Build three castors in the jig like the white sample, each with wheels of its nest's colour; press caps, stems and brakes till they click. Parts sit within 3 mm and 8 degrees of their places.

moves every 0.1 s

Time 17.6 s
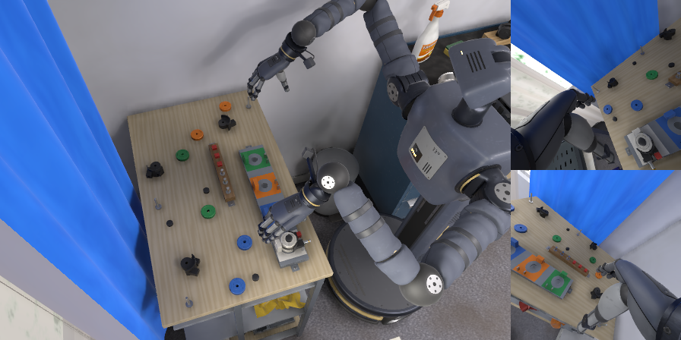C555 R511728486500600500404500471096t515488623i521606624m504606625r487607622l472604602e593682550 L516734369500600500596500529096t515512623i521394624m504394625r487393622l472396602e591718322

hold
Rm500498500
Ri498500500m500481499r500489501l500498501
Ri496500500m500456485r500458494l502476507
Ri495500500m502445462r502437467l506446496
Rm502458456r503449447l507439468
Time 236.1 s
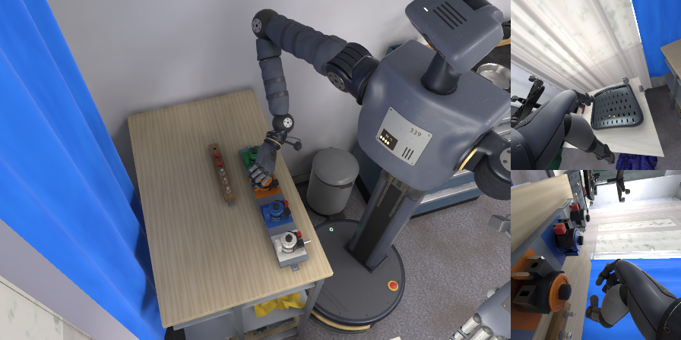C555 R493772429431568476513479403011t517528606i518565608m506543574r490540566l478539559e509685518 L599691294500600500576500565096t515512623i521394624m504394625r487393622l472396602e692672310

R481503513501510484500
R481503514501509484500
R481502514501509484500
R481502514501509484500
R481503515501509484500
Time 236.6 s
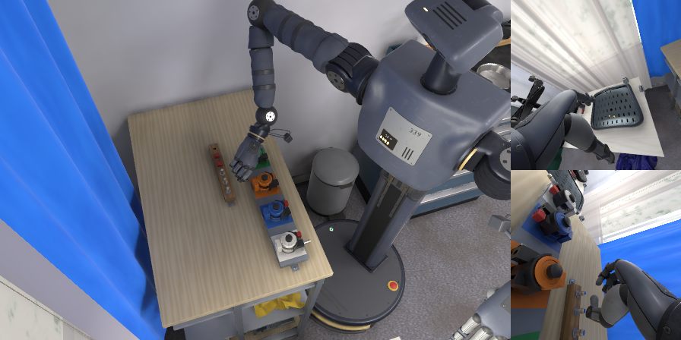C555 R483774437451586488489480403011t517528606i518565608m506543574r490540566l479539559e506673515 L598691294500600500576500565096t515512623i521394624m504394625r487393622l472396602e692672310

R481504515501509484500
R482503514501510483500
R483503513501510483500
R484502512501509484500
R485503511500509484500
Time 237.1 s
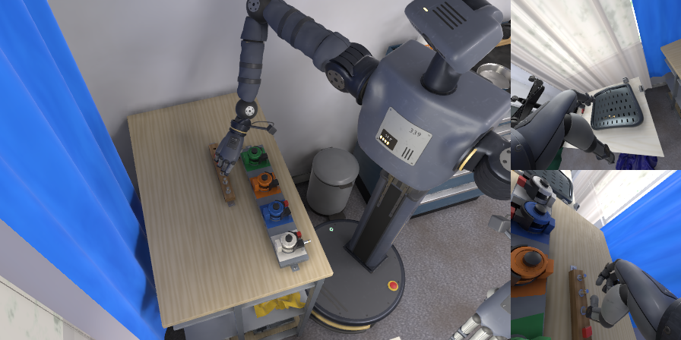C555 R475776444478598495468488406011t517528606i518565608m506543574r490540566l479539559e505667514 L598691294500600500576500565096t515512623i521394624m504394625r487393622l472396602e692672310

R485503511500509484500
R485503513501509485500
R487503512501507487500
R492502508501505491500
R496500503500503495500
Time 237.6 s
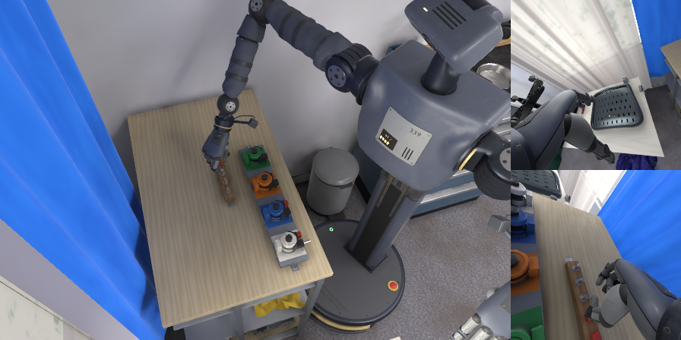C555 R469778450503600497453499412011t517528606i518565608m506543574r490540566l479539559e507670516 L598691294500600500576500565096t515512623i521394624m504394625r487393622l472396602e692672310

R499500502
hold
R501500500500500500500
hold
R500502500 L500502500
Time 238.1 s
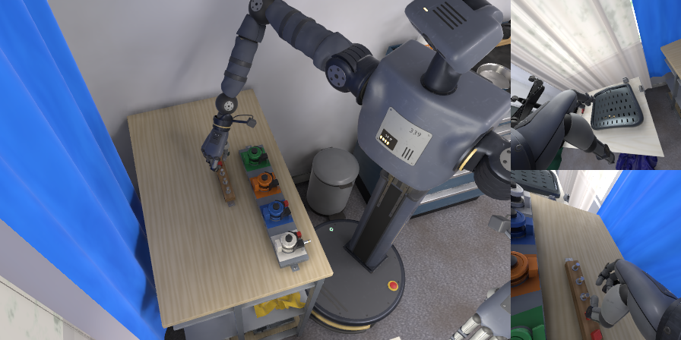C555 R469778450505600497452500412011t517528606i518565608m506543574r490540566l479539559e507670516 L598691294500600500576500565096t515512623i521394624m504394625r487393622l472396602e692672310

R500508500e500508500 L500508500e500509500
R500514500e500514500 L500514500e499516499
R500514500e500514500 L500514500e499517499
R499507500 L500508499e499509499
hold
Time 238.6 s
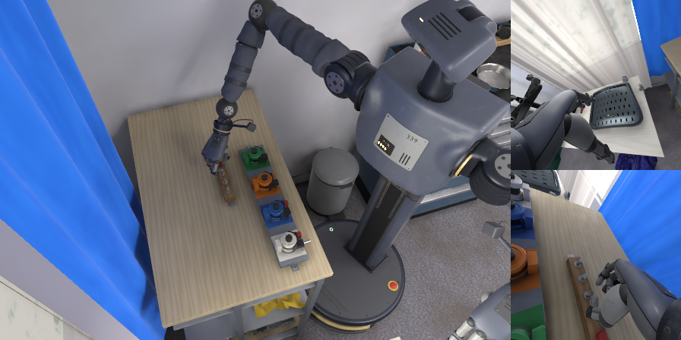C555 R469783450505600497452500412011t517528606i518565608m506543574r490540566l479539559e507676516 L598696294500600500576500565096t515512623i521394624m504394625r487393622l472396602e692677310

hold
hold
hold
R500504502499500497500
R499508501498500494500 L500500500
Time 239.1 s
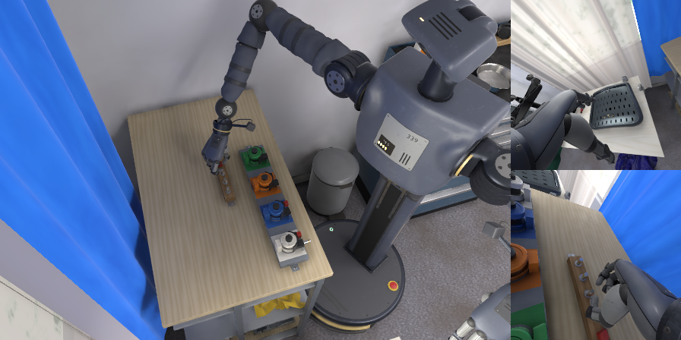C555 R469784450506600497452500412011t517528606i518565608m506543574r490540566l479539559e507677516 L598696294500600500576500565096t515512623i521394624m504394625r487393622l472396602e692677310

R499510500496500492500
R500511500496500493500
R500512500498500496500
R500513500
R500509500
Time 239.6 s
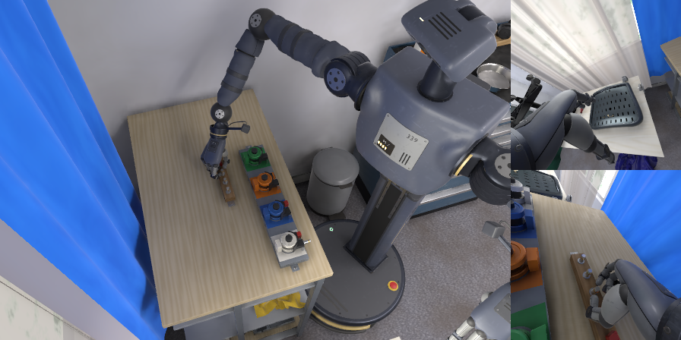C555 R469790450516598492452501412011t517528606i518565608m506543574r490540566l479539559e506684516 L598696294500600500576500565096t515512623i521394624m504394625r487393622l472396602e692677310

R500503500500500500500
hold
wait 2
R500500500t500505501i500495500
hold
Rt500504500i500495500
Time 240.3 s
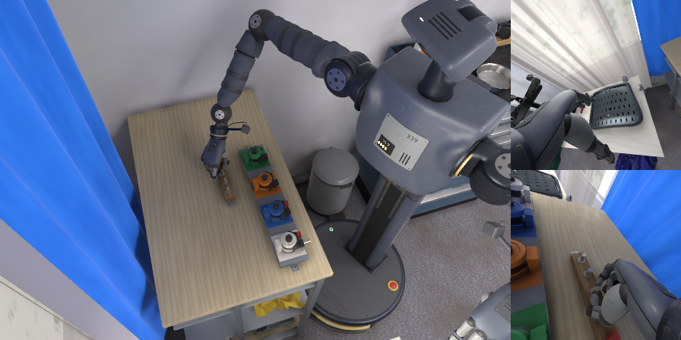C555 R469791450516598492452501412006t517532607i518562608m506543574r490540566l479539559e506685516 L598696294500600500576500565096t515512623i521394624m504394625r487393622l472396602e692677310

Rt500502500i501495500
Ri501495500
Rt500502500i501495500
Rt500503500i500500499
Rt500500499i500498499
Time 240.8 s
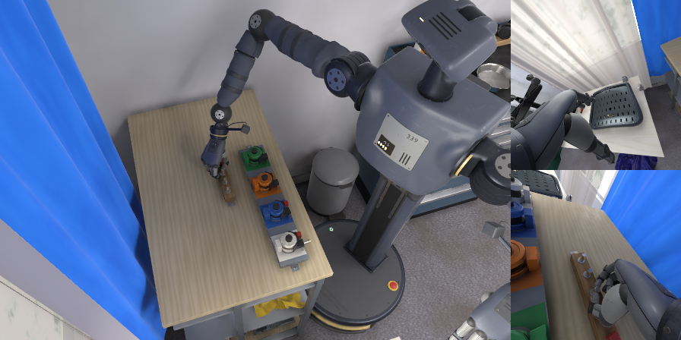C555 R469791450516598492452501412001t517534607i519557609m506543574r490540566l479539559e506685516 L598696294500600500576500565096t515512623i521394624m504394625r487393622l472396602e692677310

Rt501502498i501495497m500500498r500500498l500500498
Rt501504497i501493496m500500497r500500497
R500495500m500500497l501500497
R501485501t500506498i501493497m500500497r500500497
R502477500500499503500m500500497r500500497l501501498
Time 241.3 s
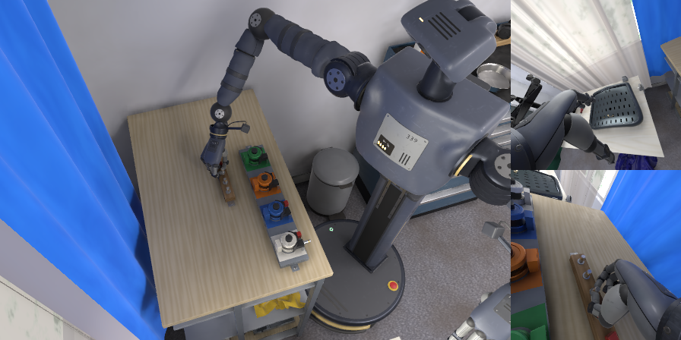C555 R469788450516598492452501412000t518535606i518557608m506543571r490540563l479539556e507683516 L598696294500600500576500565096t515512623i521394624m504394625r487393622l472396602e692677310

R506475497500498506500m500500497l500500498
R511477493501496511500i502493496m500500497r500500497l500500498
R517479489502494515500
R520483488502493517500i501493496m500500497r500501497l500501498
R518489489502493518500e500484497
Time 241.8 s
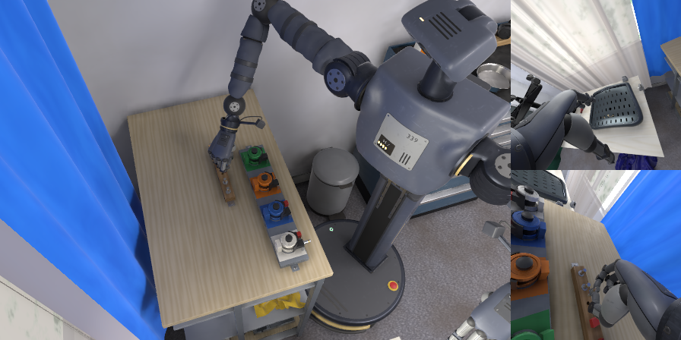C555 R475777446494600495460493408000t517535606i520556608m507543567r490540559l479540554e509670517 L598696294500600500576500565096t515512623i521394624m504394625r487393622l472396602e692677310

R518493491502493518500m500500497r500501498l500501498e497489495
R520495490501493518500e496496495
R522496488501493518500
R523496488502493517500t501506497m500501499r500501499l500501499
R523496489502493518500
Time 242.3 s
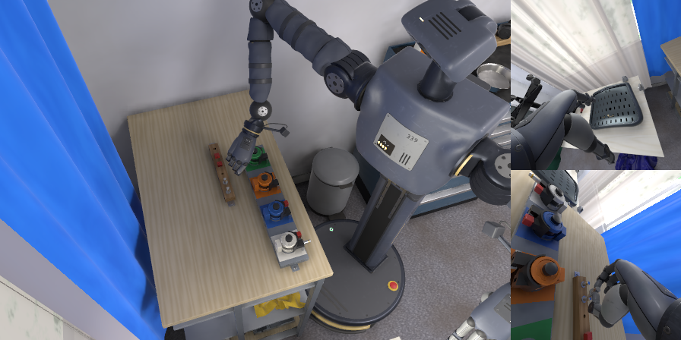C555 R485773441463593496476486404000t517535606i519556608m507544564r490541557l478541551e507668515 L598696294500600500576500565096t515512623i521394624m504394625r487393622l472396602e692677310

R524497488502493518500
R524498488502493518500m500501499r499501499
R524498488501493518500
R528499487501493518500
R534501484502493518500
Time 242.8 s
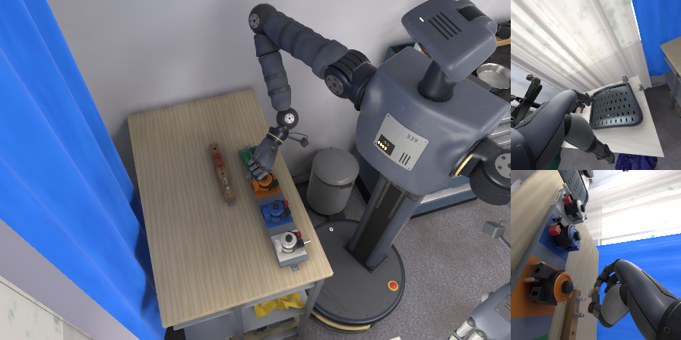C555 R497771434435575492494484402001t517535606i519556608m507545562r490543556l478542551e507683517 L598696294500600500576500565096t515512623i521394624m504394625r487393622l472396602e692677310

R539502481502493518500
R544503478502493518500
R548504477502493518500
R550506476502493518500
R546507477502493518500
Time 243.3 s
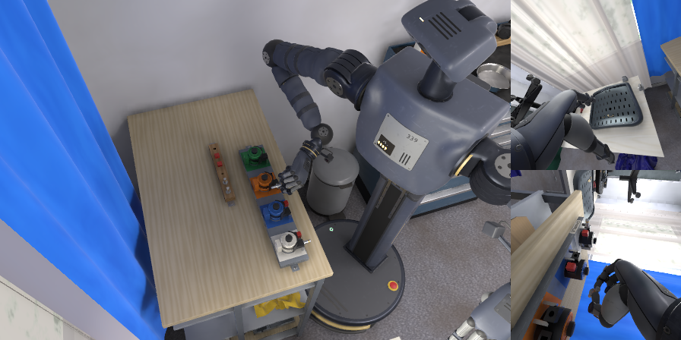C555 R520772422415550485511489401001t517535606i519556608m507545562r489543556l478542551e520717517 L598696294500600500576500565096t515512623i521394624m504394625r487393622l472396602e692677310

R540509480502492518500
R532514482502492518500
R524524483502493517500
R515527486501494514500
R506522491501496510500
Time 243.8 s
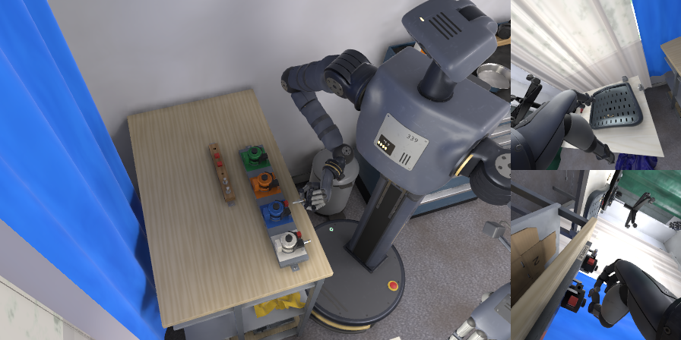C555 R535779413406524476524497403001t517535606i519556608m507545562r489543556l478542551e535737510 L599696294500600500576500565096t515512623i521394624m504394625r487393622l472396602e692677310

R501514496501497505500e500507492
R500507498500499502500
R499502500t501505498
hold
hold
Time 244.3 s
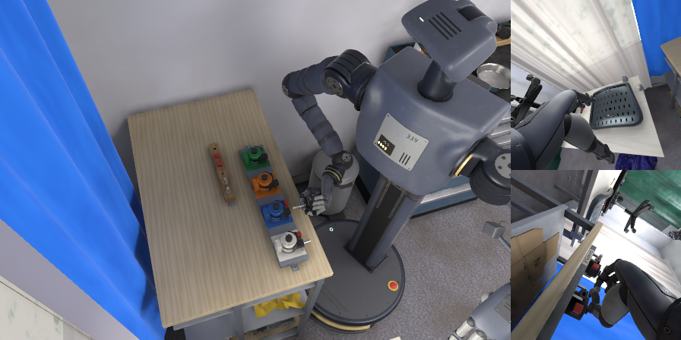C555 R535784411405517473527500404001t517535606i519556608m507545562r489543556l478542551e535740508 L598696294500600500576500565096t515512623i521394624m504394625r487393622l472396602e692677310

R500500500
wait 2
R499502500500498500500
R498505500500496500500
R498506499500496500500
R498505499500496500500
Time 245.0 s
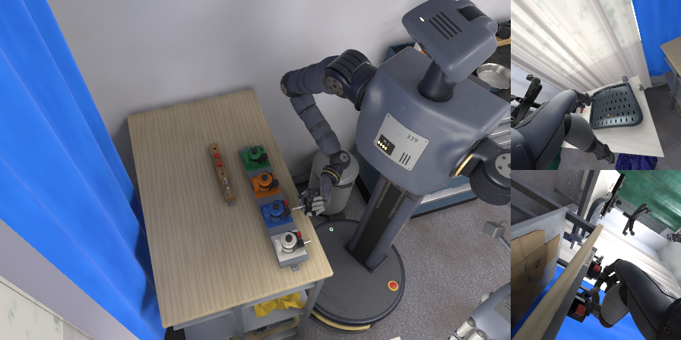C555 R535786410406517470531500405001t517535606i519556608m507545562r489543556l478542551e533739508 L599696294500600500576500565096t515512623i521394624m504394625r487393622l472396602e692677310

R497503499
R496502499
R497501499i501492495
hold
hold
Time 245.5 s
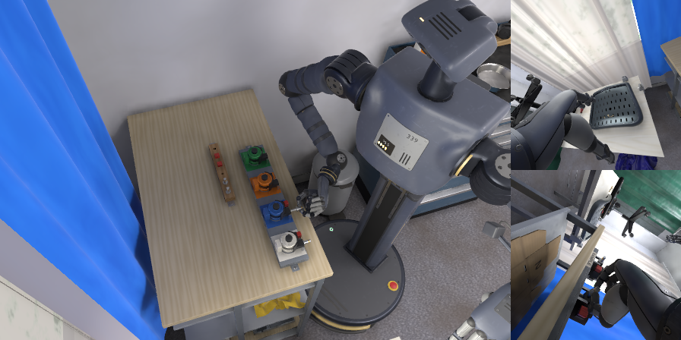C555 R534787410407517467533500406001t517535606i518556608m507545562r489543556l478542551e532738508 L599696294500600500576500565096t515512623i521394624m504394625r487393622l472396602e692677310

hold
hold
R498499499
R496499498
R493500498
R491500498
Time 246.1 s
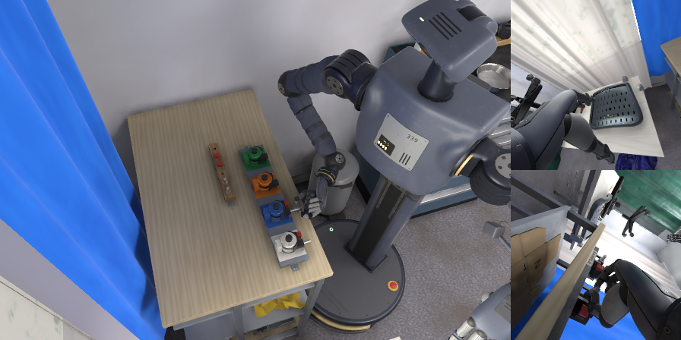C555 R531787409407517467533500406001t517535606i518556608m507545562r489543556l478542551e531738507 L599696294500600500576500565096t515512623i521394624m504394625r487393622l472396602e692677310

R489500497
R490500497
R493500498
hold
hold
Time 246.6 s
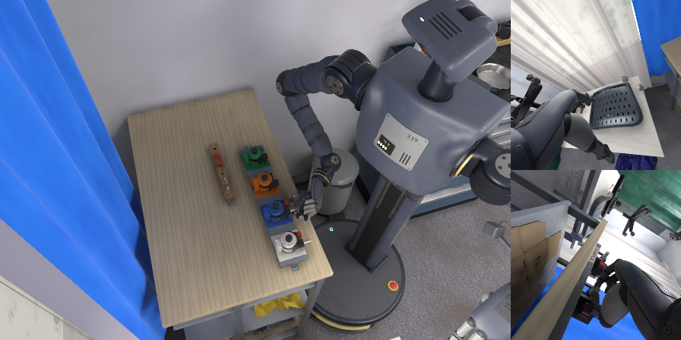C555 R528787408407518467533500406001t517535606i519556608m507545562r489543556l478542551e529737507 L599696294500600500576500565096t515512623i521394624m504394625r487393622l472396602e692677310

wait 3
Rt501504499i501494496
Rt500501500i500498499
Rt500499500i500501500
Rt500498500i500502500
Rt500496500i500503500
Rt500495501i500504500
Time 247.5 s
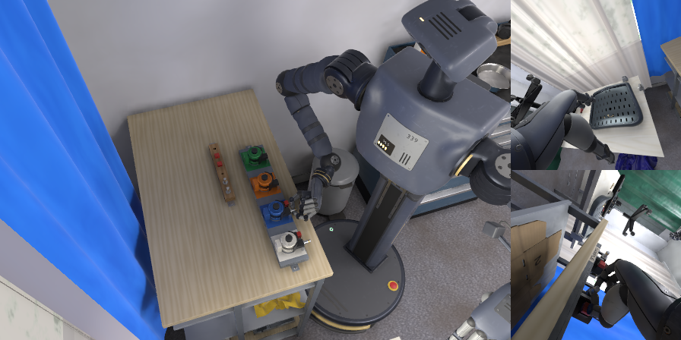C555 R528787408407517467533500406005t517531606i518558608m507545562r489543556l478542551e529737507 L598696294500600500576500565096t515512623i521394624m504394625r487393622l472396602e692677310

Rt500495500i499507499m500499505r500500503l501498503
Rt500499500m500498507r500499504l500499503
Rm500499508r500498507l501498505
Ri500501500m500500506r500499504l500499503
R502500500m500500505r500501503
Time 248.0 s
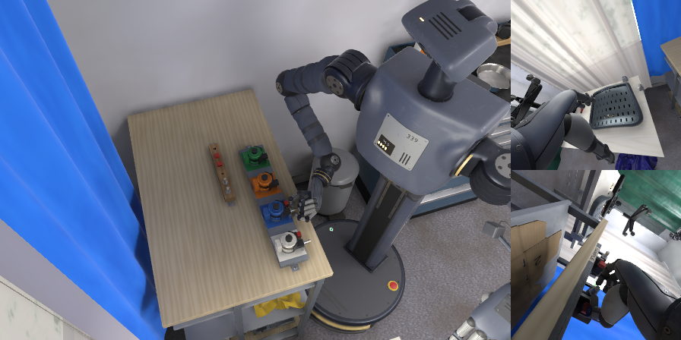C555 R528787408407517467533500406010t517529606i518565607m507544571r490541562l478540556e529737507 L599696294500600500576500565096t515512623i521394624m504394625r487393622l472396602e692677310

R511500503r500500502l500500502
R520499507501499499500
R522498508502497495500r500500502
R517498507503495492500r500500502l501500502
R512498506504494492500
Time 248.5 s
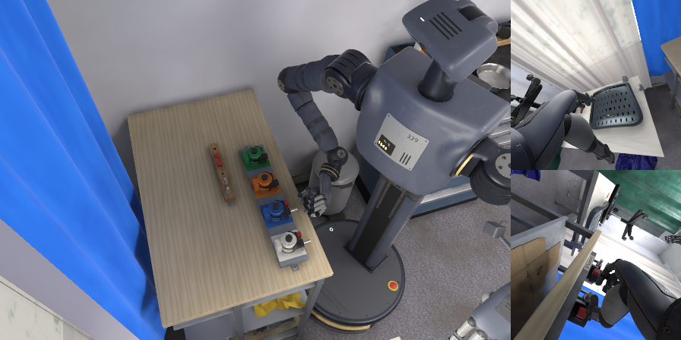C555 R536786411410524464537500407010t517529606i518565607m507543574r490541565l478540558e531736510 L599696294500600500576500565096t515512623i521394624m504394625r487393622l472396602e692677310

R509498505503495493500r500499501
R505499503
hold
hold
hold
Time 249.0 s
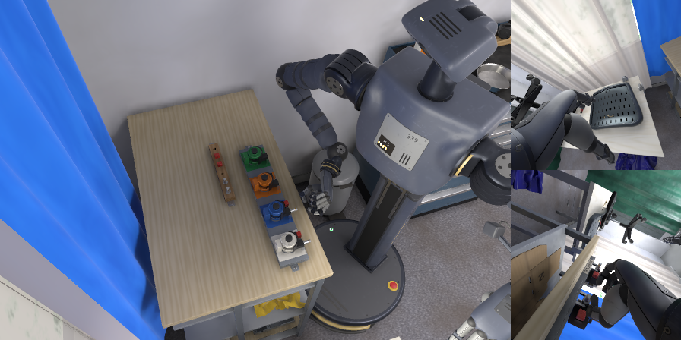C555 R539786412413531461541500409010t517529606i518565607m507543574r490540566l479539559e529733511 L599696294500600500576500565096t515512623i521394624m504394625r487393622l472396602e692677310

Ri500500501
Rt513506503i499509505m499500506r500500501
Rt535522500i499534510m498510531r500500517l500499506
Rt546540489i503557503m497552551r497526548l497507529
Rt535553475i508563486m498596530r491578546l487539544
Rt508554467i508544480m500595499r493598516l479575524
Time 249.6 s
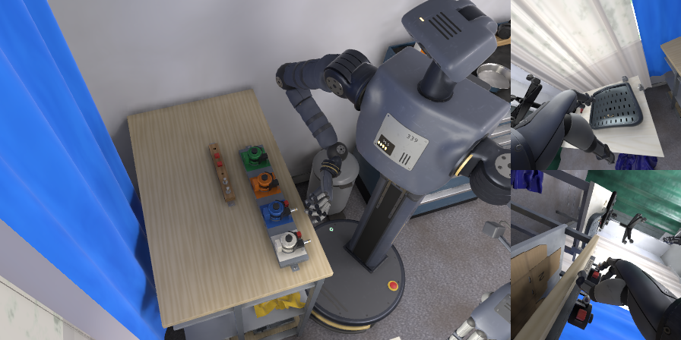C555 R539786412413531461541500409019t559556604i518610617m504570620r488549602l480541578e529733511 L599696294500600500576500565096t515512623i521394624m504394625r487393622l472396602e692677310

Rt490538475i507521485m501557480l481571500
Rt493518484i503504497l494541487
Rt495503499i498488511m500500499r500509492l500515489
Rt497486510i491460526m499458518r501482510l502498501
Rt488471515i491430526m500412504r504430512l507462513
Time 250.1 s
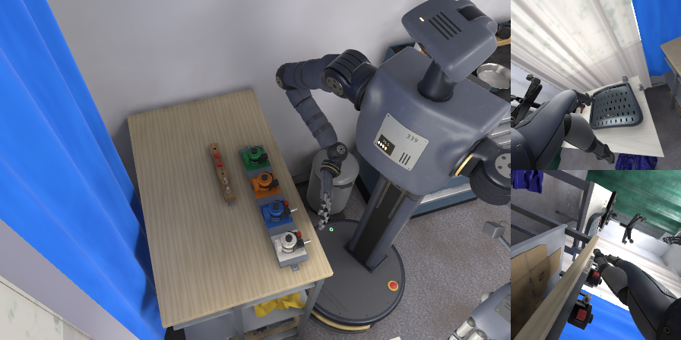C555 R539786412413531461541500409019t558599578i522627612m504638615r483636605l459618590e529733511 L599696294500600500576500565096t515512623i521394624m504394625r487393622l472396602e692677310

Rt476459509i495423513m502406468r507405479l515427496
Rt468458497i499448501m503440450r506426454l516431468
Rt475469493i501475496m502481463r504470453l505461458
Rt486483494i500494499l505491472
Rt495494498i500497499m500500496r500500492
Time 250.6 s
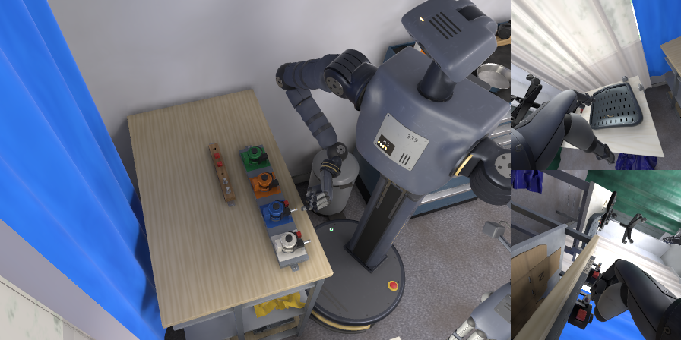C555 R539786412413531461541500409000t523547582i517551625m506544576r490540569l476539563e529733511 L598696294500600500576500565096t515512623i521394624m504394625r487393622l472396602e692677310

R499500500t498497499i501496499l502500497
R493500498l501500499
R487500497501499500500i500498500
R484501496
R484502497
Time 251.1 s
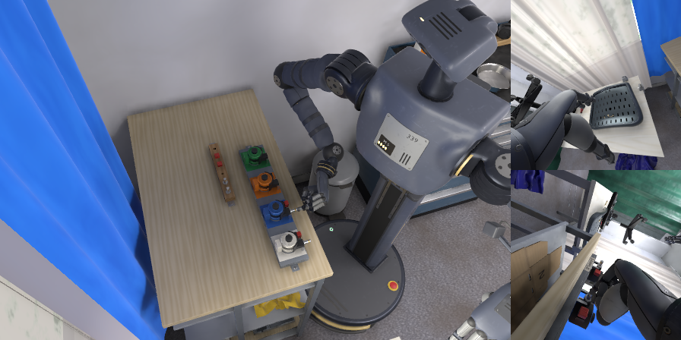C555 R536786411414531460542501409000t521544581i517549625m506544574r490540566l478539560e527732511 L599696294500600500576500565096t515512623i521394624m504394625r487393622l472396602e692677310

R481502497e489496496
R477503497
R476503497
R478503498
R487502499
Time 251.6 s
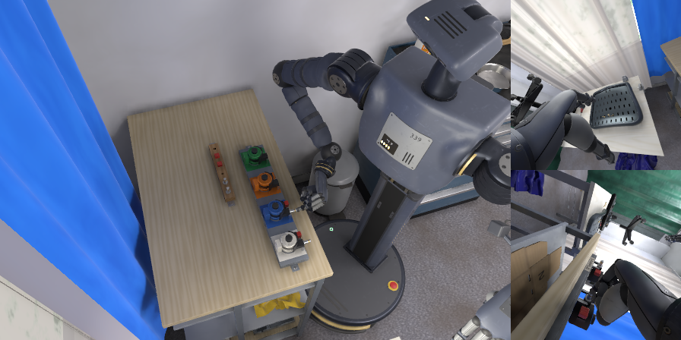C555 R535786411415532459544500410000t521544581i517549625m506544574r490540566l478539560e525730511 L601696294499600500576500565096t515512623i521394624m504394625r487393622l472396602e693677310

R497501502i500498499
R502500511
R504499520500501500500
R496499518i500499500
R485499510
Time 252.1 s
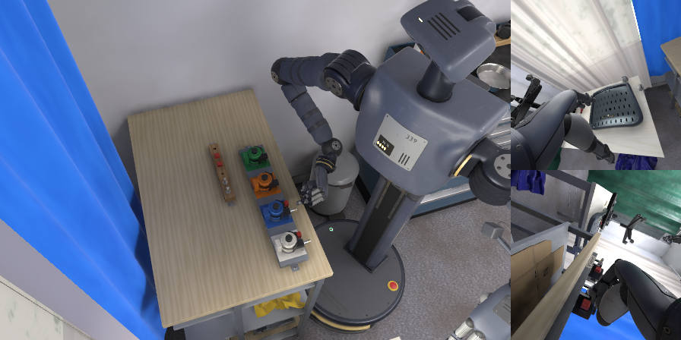C555 R535786417414531460542500409000t521544580i518545624m506544574r490540566l478539560e525728513 L598696294500600500576500565096t515512623i521394624m504394625r487393622l472396602e692677310

R479500502
R480502497i500502501
R482503496
R483502497
R478502497
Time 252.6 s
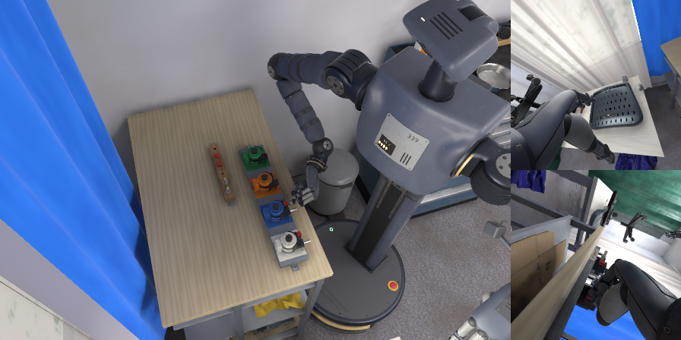C555 R528786417414532459543500410000t521544580i518546624m506544574r490540566l478539560e521724513 L599696294500600500576500565096t515512623i521394624m504394625r487393622l472396602e692677310

R474503496
R473504495i499503501
R475503495
R483502497i499503501
R493501499i499503501
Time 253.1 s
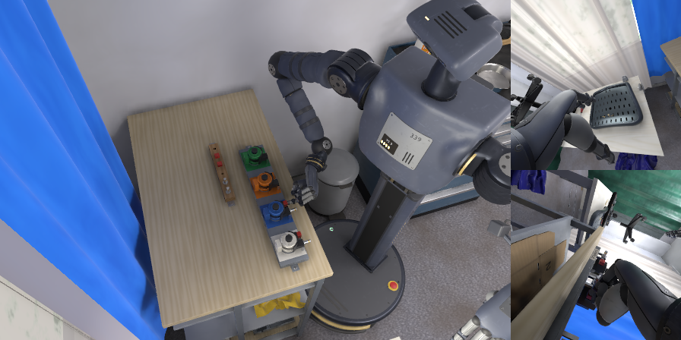C555 R528787417415532459543500410000t521544580i517547624m506544574r490540566l478539560e521723514 L600696294499600500576500565096t515512623i521394624m504394625r487393622l472396602e693677310

R505497501
R516492503
R519487503
R514485503i500499500
R506490502
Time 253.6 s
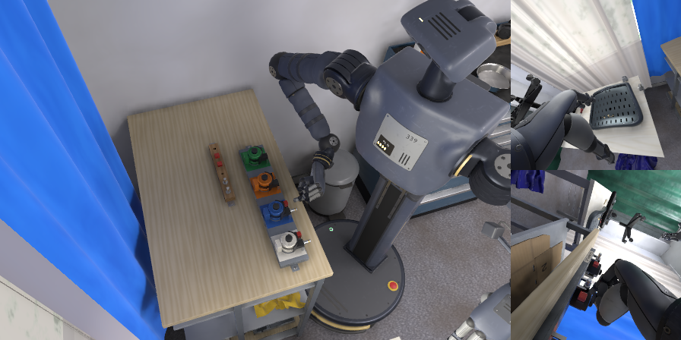C555 R533783418414531460542500409000t521544580i517549625m506544574r490540566l478539560e523724515 L598696294500600500576500565096t515512623i521394624m504394625r487393622l472396602e692677310

hold
hold
hold
hold
Rt499501508i499508502
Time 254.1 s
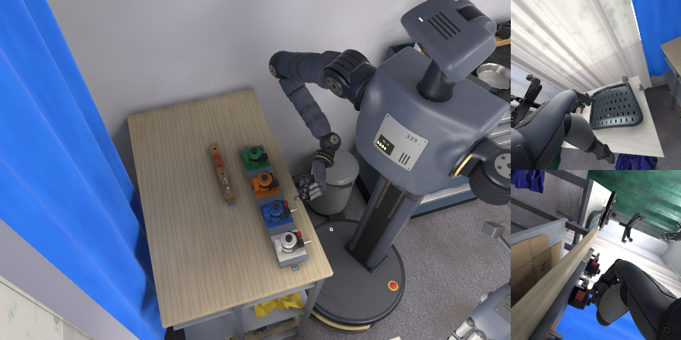C555 R533781418414531460542500409000t521544580i517548625m506544574r490540566l478539560e524723515 L598696294500600500576500565096t515512623i521394624m504394625r487393622l472396602e692677310

Rt498492529i498527504
Rt496468542i498545502
Rt495449533i499547497l501500500
Rt496453515i500532495
Rt498471501
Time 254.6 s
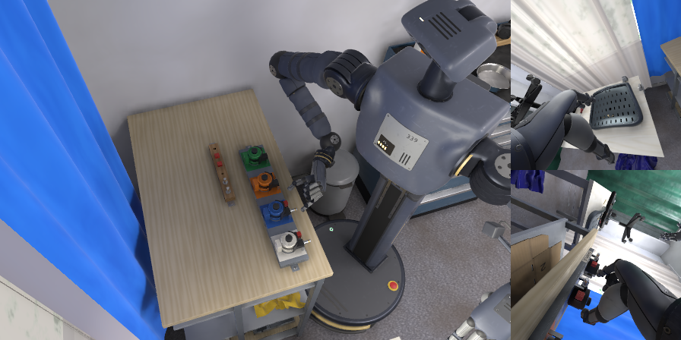C555 R533781418414531460542500409057t516499625i515600626m506544574r490540566l478539560e524724515 L598696294500600500576500565096t515512623i521394624m504394625r487393622l472396602e692677310

hold
hold
R503491501499499499500t500505501i500496501
R503484504498498497500t500512501i500489502
R494482507497495493500t500515499i500488501
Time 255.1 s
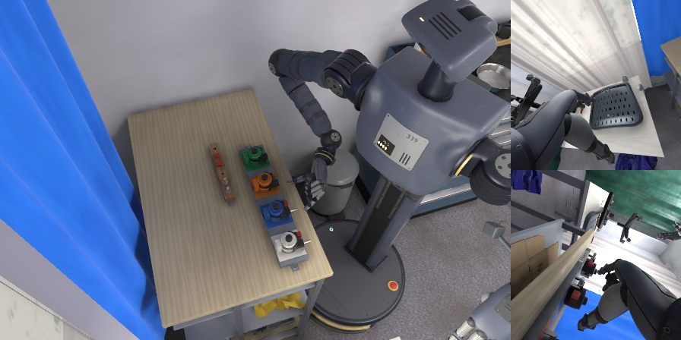C555 R534778419415532459543498410063t515494624i515600625m506544574r490540566l478539560e522721516 L598696294500600500576500565096t515512623i521394624m504394625r487393622l472396602e692677310

R481483510496492489500t500512496i500487496
R465487513496490487500t500510491i500489491
R453491515496491487500t501512484i501487483
R447494517497491488500t500510486i501489486
R447494518497492488500t500511491i501490492
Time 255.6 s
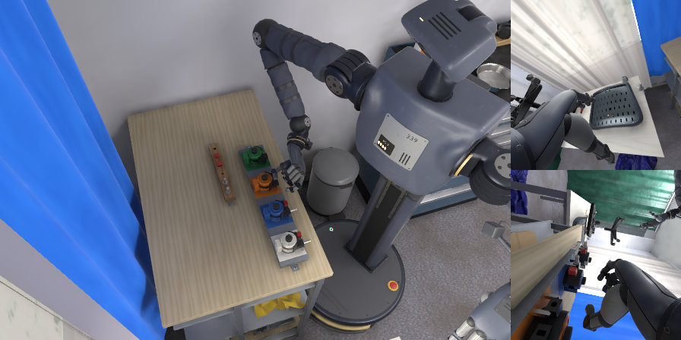C555 R516772426432546443555482419031t517515610i516578610m506544574r490540566l478539560e509692518 L598696294500600500576500565096t515512623i521394624m504394625r487393622l472396602e692677310

R448495520498492488500t500510497i501490498
R451497522499493488500t501511499
R459499522503497486500i501495500
R468500520507500484500t501500500i500499500
R473501520510502484500t500496500i501497499m500500499r500500498l501500499
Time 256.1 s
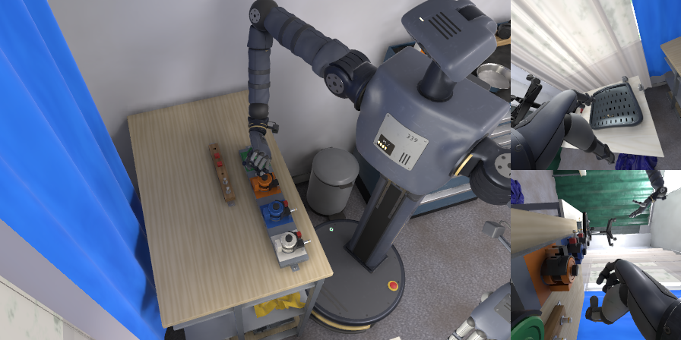C555 R493771437450562439557470423013t517527606i517568608m506544574r490540566l478539560e507675517 L598696294500600500576500565096t515512623i521394624m504394625r487393622l472396602e692677310

R474502521511502484500t500499500i500497500m500500501r501500500l501500500
R475503523511502484500t500503500m500500501
R475504524511502484500m500500501r500500501
R474504525510502484500t500502499i500497499m500500499r499500500l500500499
R473504525510502484500t500502500i500500499m501500500l500501500
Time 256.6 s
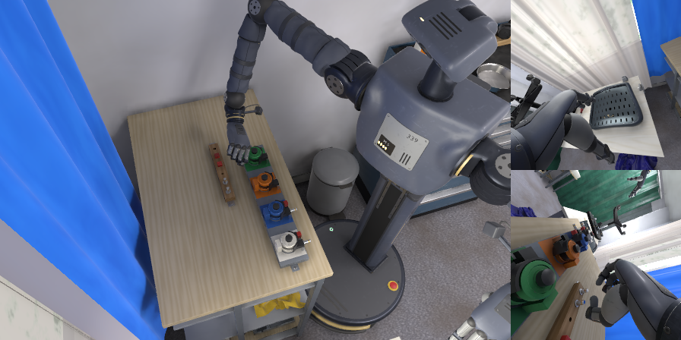C555 R481773448468582453547471417012t517528607i517565608m506544574r490540566l479539560e506668514 L599696294500600500576500565096t515512623i521394624m504394625r487393622l472396602e692677310

R474504524511502484500t500501499i500498499m500500499
R475505522511501484500t501500500i500501500m500500501
R478505519511501484500
R482507516511502485500l500499500
R483513516510503486500
